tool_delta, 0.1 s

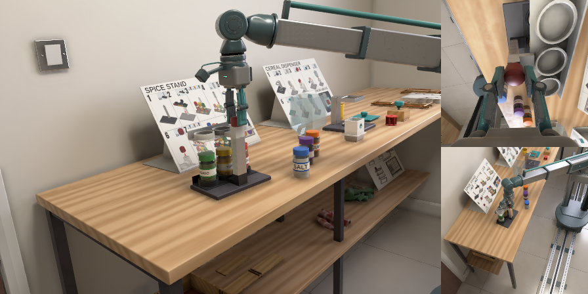R 27 198 963, 0 100 1, -58 -1 81, 30. Base. Camera 391, -2 27 96, 100 7 0

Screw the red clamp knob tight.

R500500500501500529494 B500500500
